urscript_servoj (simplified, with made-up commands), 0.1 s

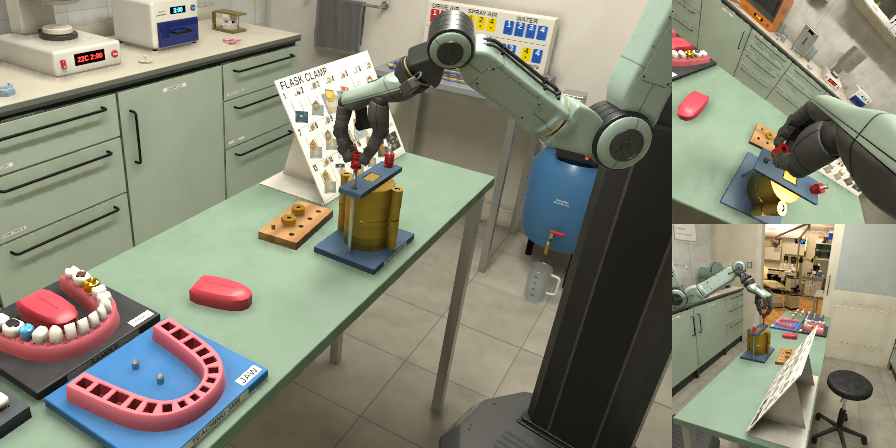R joints 42 6 116 -24 -88 32, 411 -394 1078, 1 -6 -100, 16 -98 7, 9, tips 20 42 148, 31 69 150, 8 70 150, -13 51 67. Torso joints 836. Base. Camera 1207 251 1489, -67 -57 -48, -68 73 6
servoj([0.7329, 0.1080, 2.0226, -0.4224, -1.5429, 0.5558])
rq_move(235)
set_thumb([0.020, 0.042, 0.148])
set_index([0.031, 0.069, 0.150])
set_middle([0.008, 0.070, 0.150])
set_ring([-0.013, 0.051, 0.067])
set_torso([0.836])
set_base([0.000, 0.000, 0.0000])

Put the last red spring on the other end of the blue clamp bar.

servoj([0.7329, 0.1018, 2.0131, -0.4227, -1.5277, 0.5627])
rq_move(255)
set_thumb([0.020, 0.052, 0.145])
set_index([0.030, 0.064, 0.148])
set_middle([0.007, 0.065, 0.147])
set_base([0.000, 0.000, 0.0004])
